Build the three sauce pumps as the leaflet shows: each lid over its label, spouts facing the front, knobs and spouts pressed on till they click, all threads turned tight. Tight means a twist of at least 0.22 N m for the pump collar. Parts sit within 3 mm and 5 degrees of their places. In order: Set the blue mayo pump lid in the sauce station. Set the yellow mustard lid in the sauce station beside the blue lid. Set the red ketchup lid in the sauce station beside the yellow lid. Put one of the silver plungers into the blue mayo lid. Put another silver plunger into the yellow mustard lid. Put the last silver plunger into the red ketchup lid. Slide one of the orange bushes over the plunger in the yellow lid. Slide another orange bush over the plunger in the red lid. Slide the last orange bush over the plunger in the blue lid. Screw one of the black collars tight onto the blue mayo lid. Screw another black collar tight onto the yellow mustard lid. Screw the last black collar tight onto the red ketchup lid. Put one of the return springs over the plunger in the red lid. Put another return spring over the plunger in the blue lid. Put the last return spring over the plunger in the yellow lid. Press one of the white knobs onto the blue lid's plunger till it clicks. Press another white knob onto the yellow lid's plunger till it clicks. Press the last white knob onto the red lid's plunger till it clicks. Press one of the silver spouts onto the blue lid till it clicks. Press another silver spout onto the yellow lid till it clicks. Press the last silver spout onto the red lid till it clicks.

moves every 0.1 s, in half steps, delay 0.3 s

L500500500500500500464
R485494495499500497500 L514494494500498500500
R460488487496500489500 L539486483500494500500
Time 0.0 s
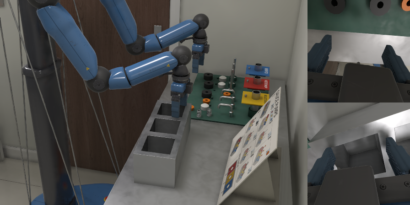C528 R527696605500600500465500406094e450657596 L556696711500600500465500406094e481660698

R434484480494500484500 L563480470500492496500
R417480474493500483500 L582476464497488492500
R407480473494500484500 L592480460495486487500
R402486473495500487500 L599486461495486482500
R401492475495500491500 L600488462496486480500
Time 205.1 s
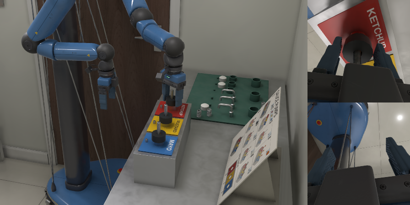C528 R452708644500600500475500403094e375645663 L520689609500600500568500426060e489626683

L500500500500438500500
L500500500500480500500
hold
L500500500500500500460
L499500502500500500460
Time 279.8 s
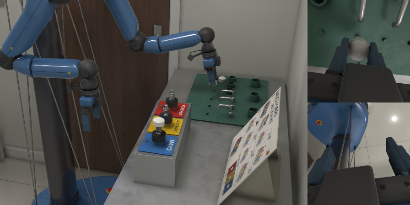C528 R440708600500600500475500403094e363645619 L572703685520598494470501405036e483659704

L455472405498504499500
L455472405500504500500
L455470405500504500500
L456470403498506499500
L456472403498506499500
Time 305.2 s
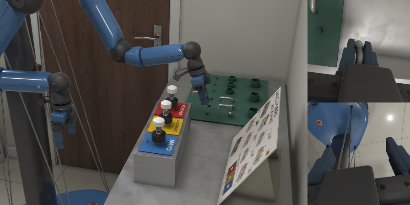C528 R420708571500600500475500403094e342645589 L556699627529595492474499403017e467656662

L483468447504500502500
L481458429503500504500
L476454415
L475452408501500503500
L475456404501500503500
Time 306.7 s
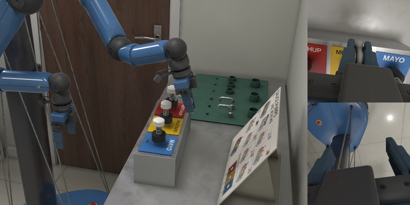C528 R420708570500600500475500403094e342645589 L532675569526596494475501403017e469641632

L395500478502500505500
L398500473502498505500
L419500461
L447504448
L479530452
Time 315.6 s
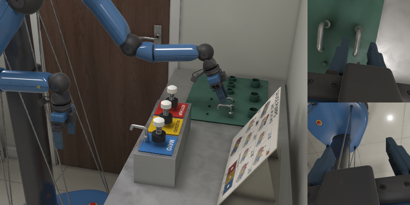C528 R420708570500600500475500403094e342645589 L579706647541590489474500403036e477651669

L520544496498500499500
L521542497
L520542496
L518538495
L513534495
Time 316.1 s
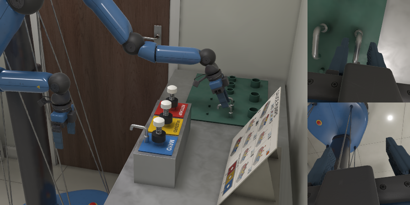C528 R420708570500600500475500403094e342645589 L583712646541590489474500403036e481648669

L513526495501500498464
L508516497
L503506499
L500502500
hold
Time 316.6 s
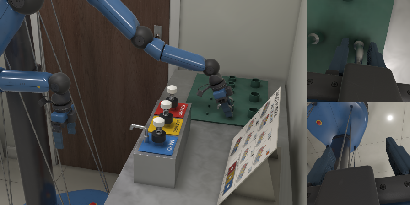C528 R420708570500600500475500403094e342645589 L587723645542590489474500403036e490640667

hold
hold
hold
hold
hold
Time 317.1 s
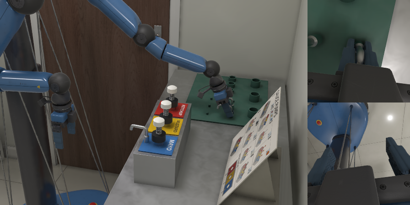C528 R420708570500600500475500403094e342645589 L588724645542590489474500403017e491639666

hold
hold
L498500499
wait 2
L498470499
L496440498
L486418487
L475408474501500503500
L461410461
L453418451501498503500
L447426444
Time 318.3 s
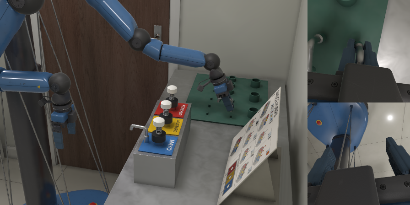C528 R420708570500600500475500403094e342645589 L587712644542590489474500403017e485645667

L444428442501500503500
L442430441500500504500
L440434440500498504500
L436438440
L431442440501500503500
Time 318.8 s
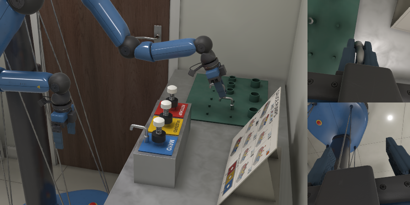C528 R420708570500600500475500403094e342645589 L573690631541591490475500403017e475651663

L423448443
L416456449
L409464454500498500500
L405470457
L404476460499500497500
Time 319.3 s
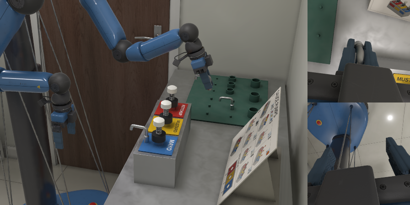C528 R420708570500600500475500403094e342645589 L555674615539592490476500403017e469653656

L400484463499500497500
L399490465499498497500
L398494462
L402500455501500498500
L410508448502500501500
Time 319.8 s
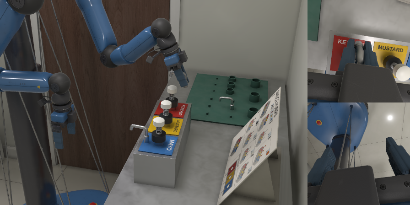C528 R420708570500600500475500403094e342645589 L529666603541591490476500403017e456658653

L431524436501498507500
L456544430503498512500
L482568440503500512500
L500584458499500511500
L505578480499500506500
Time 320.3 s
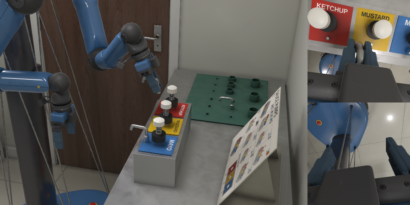C528 R419708570500600500475500403094e342645589 L504668590541591491478500402017e445660650

L502558496
L499530502
L499508502
hold
hold
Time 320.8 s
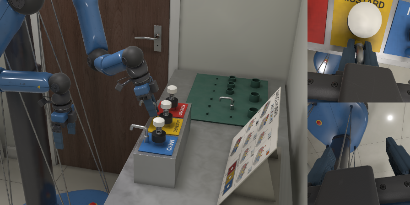C528 R420708570500600500475500403094e342645589 L502687580534594493478500402017e445660649

hold
hold
L501504503
L501508503
L501514503
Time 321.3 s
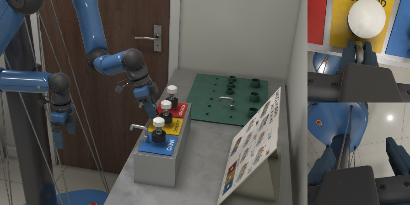C528 R420708570500600500475500403094e342645589 L502688580534594492478500402017e444660650

L500518500
L500520500
L500518500
L500512500
hold
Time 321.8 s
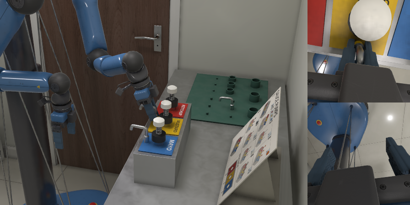C528 R420708570500600500475500403094e342645589 L503691581534594492478500402017e444660650

hold
L500508500
L500514500
L502518501
L502524501
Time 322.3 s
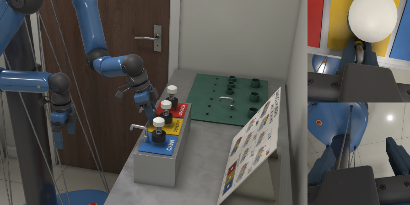C528 R420708570500600500475500403094e342645589 L502693581534594492478500402017e443661651

L502524501
hold
L502514501
L502504501
L502498501
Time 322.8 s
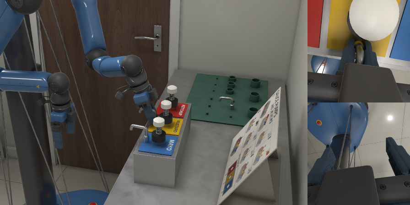C528 R419708571500600500475500403094e342645589 L502694581535593492478499402017e443661652

L502490501
hold
hold
hold
L501500498
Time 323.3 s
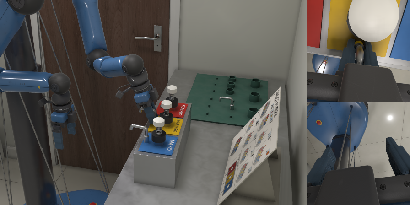C528 R420708570500600500475500403094e342645589 L502693581533594493478500402017e444661651

L501504498500500500515
hold
hold
hold
hold
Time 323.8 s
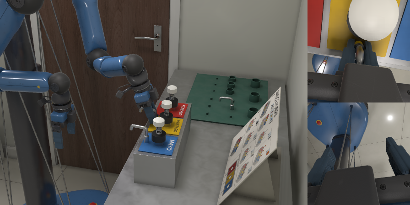C528 R420708571500600500475500403094e342645589 L502693581533594493478500402017e444661651

hold
L497494501
L497472501
L500444500
L500418500
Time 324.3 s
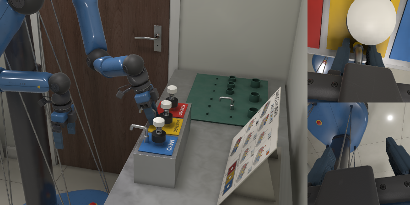C528 R420708570500600500475500403094e342645589 L503693581533594493478500402032e444661651

L504406502501500498504
L520412510500500496500
L539430521498500490500
L564456537498500486500
L584480551497500483500
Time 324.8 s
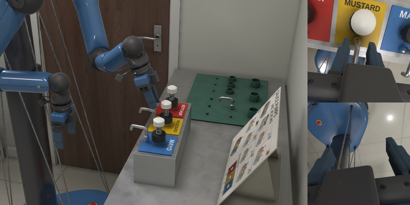C528 R420708570500600500475500403094e342645589 L503674581534594492478500402032e446658646

L590498561495500482500
L587510564496500485500
L580520569498500490500
L574526573501502494500
L566530576501502498500
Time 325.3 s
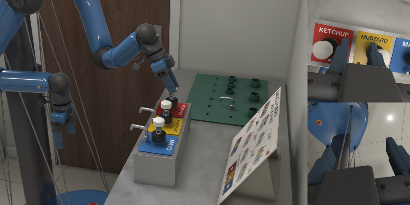C528 R420708570500600500475500403094e342645589 L523667594547588489478500403036e452658649

L560534578501500503500
L557538581501500503500
L554540581501500503500
L552540581
L552540581500502500500
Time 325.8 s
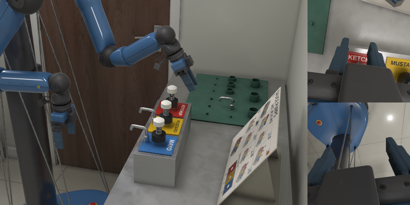C528 R420708570500600500475500403094e342645589 L542675614548587489477500403036e455660660

L554540581499502497500
L555538580500500496500
L554536581500500496500
L553534583498502495500
L553534583499500493500
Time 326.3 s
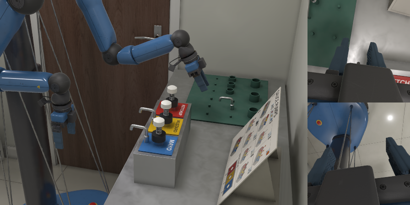C528 R420708570500600500475500403094e342645589 L557686637548587488476500403036e458661668

L554536581499500493500
L558544574
L557548561500500496500
L547546536500500496500
L533538514
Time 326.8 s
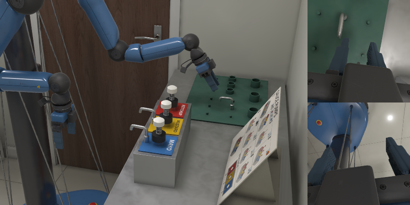C528 R420708570500600500475500403094e342645589 L573697659552585486475500403036e463659675

L517520502
hold
hold
L498500499
L501504498
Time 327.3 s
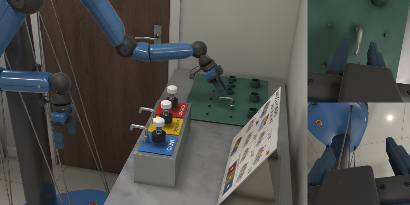C528 R420708570500600500475500403094e342645589 L582706666553584486475500403036e471655678

L511518496
L519534493
L524540492
L526540492499502497500
L526538492
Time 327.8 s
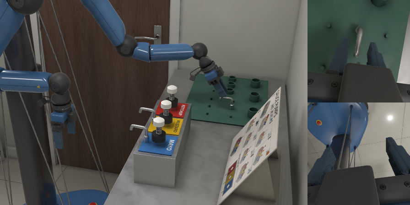C528 R420708570500600500475500403094e342645589 L584709666553583486475500403036e472655678

L523536493500500500500
L520532494
L515526496500500500464
L510516498
L505506498
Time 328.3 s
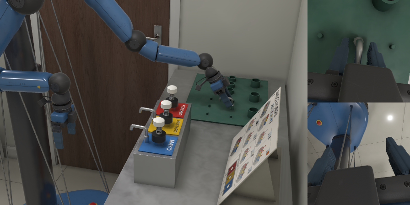C528 R420708570500600500475500403094e342645589 L591720664554583485474500403036e482648677

hold
hold
hold
hold
hold
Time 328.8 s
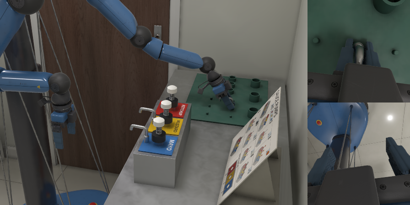C528 R420708570500600500475500403094e342645589 L593723663554583485474500403022e487644676

hold
L498474499
L495446497
L480430490
L459430480502500501500
L434446471
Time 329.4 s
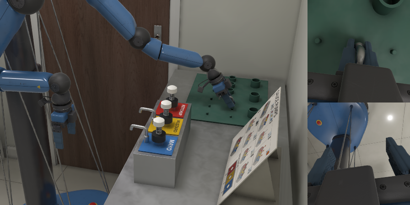C528 R420708570500600500475500403094e342645589 L592719663554583485474500403017e486645676

L418462463501500503500
L412474458
L411480455499498502500
L409480454500498504500
L411476455
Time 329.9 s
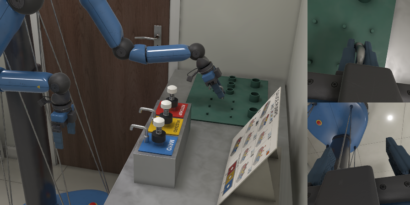C528 R420708570500600500475500403094e342645589 L576704656553584486474501403017e468657675

L410474457
L410474457500500504500
L409476459
L409476459500500504500
L408478460500500504500
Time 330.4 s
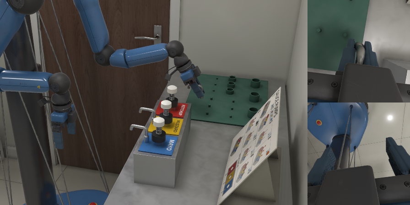C528 R420708570500600500475500403094e342645589 L551698644551585487475500403017e448664674

L409478459502500505500
L411476455
L414470452500500504500
L427460445500500504500
L441450438
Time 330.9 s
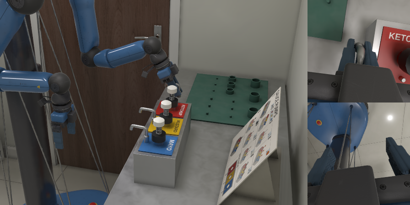C528 R420708570500600500475500403094e342645589 L526691633548587488475501403017e433667676

L460450434
L479460437
L493496454
L500532473499500502500
L502546487
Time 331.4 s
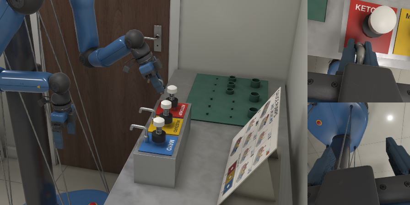C528 R420708570500600500475500403094e342645589 L510679617547588489476501403017e432667674

L499544497
L499526502
hold
hold
hold
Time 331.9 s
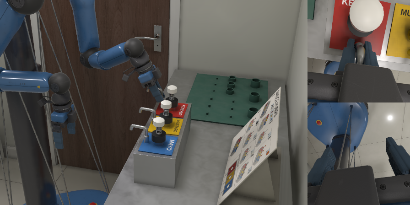C528 R420708570500600500475500403094e342645589 L509688612546588489476500403017e433667673

L500508500
L500518500502498501500
L500522500
L500520500500498500500
L500512500
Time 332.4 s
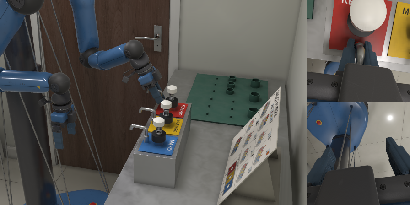C528 R420708570500600500475500403094e342645589 L509689612546588489476500403017e432667674

hold
hold
L498506499
L498512499
L500518500
L500522500
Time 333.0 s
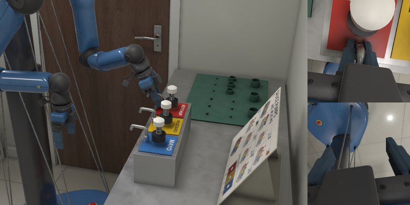C528 R420708570500600500475500403094e342645589 L509693612546588490477501403017e432667674

L500522500
hold
L500514500
L498504499
L498496499
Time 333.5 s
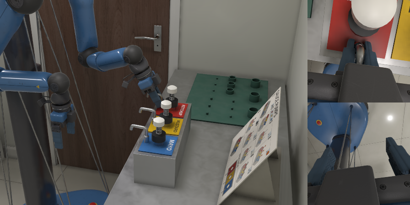C528 R419708571500600500475500403094e342645589 L509693612548587489477500403017e431667675

L498490499
hold
L500492500
hold
hold
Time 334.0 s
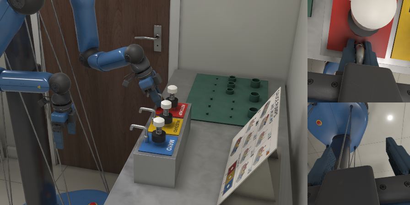C528 R420708570500600500475500403094e342645589 L509693612545589490477501403017e432667674

L498500499
L498504499499500497515
hold
hold
hold
L500500500
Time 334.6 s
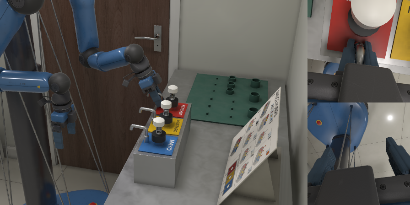C528 R420708570500600500475500403094e342645589 L509693612546588490477500403017e431667674

hold
L500496500
L500472500
L500442500
L500416500
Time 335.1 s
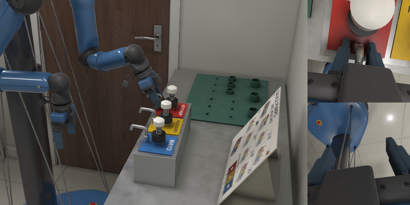C528 R420708570500600500475500403094e342645589 L509693612546588489477500403032e431667674

L498404499501500503538
L492416498
L479442497501500503500
L455484496501500507500
L433522497504500511500
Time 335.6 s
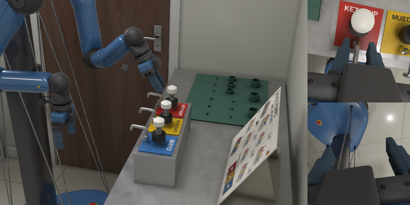C528 R420708570500600500475500403094e342645589 L509673612546588489477500403032e436666669

L416542495504500511500
L405550494504500511500
L408560498504500515500
L416570500504500520500
L423578503504500520500
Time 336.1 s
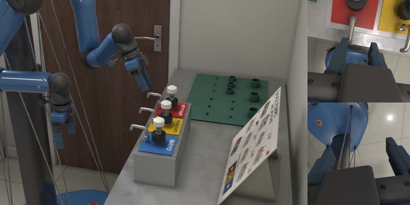C528 R420708570500600500475500403094e342645589 L492675611539592491477501403046e434666669

L428578507503500517500
L442562510500500513500
L460542510500500509500
L478520505
L493506501
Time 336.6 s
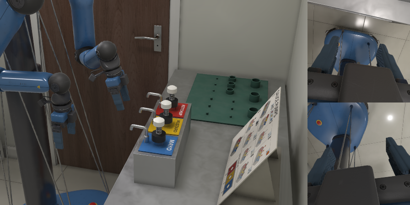C528 R420708570500600500475500403094e342645589 L472693611526596495477501403070e426667681

hold
hold
hold
hold
hold
